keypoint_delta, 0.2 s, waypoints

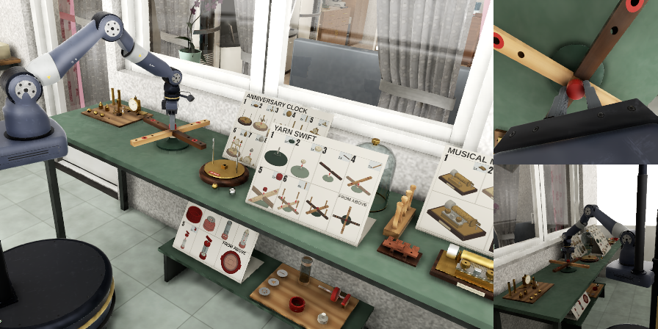R -287 706 1783, 0 100 0, 9 0 -100, 32. Base. Camera 1529, 3 44 90, 100 -6 0

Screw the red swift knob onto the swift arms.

R500501501523500484478499510 B500500500
